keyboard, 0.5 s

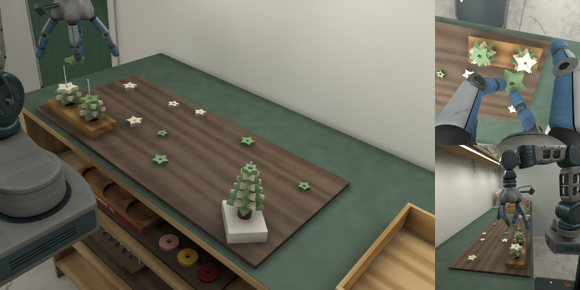R -350 436 1094, 1 100 -1, -20 1 98, 12, tips 0 -14 157, 98 0 156, 0 17 158, -98 0 156. Base. Camera 639, 3 54 84, 100 -6 0

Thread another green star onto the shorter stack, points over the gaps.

> a33 f11 w12 x12
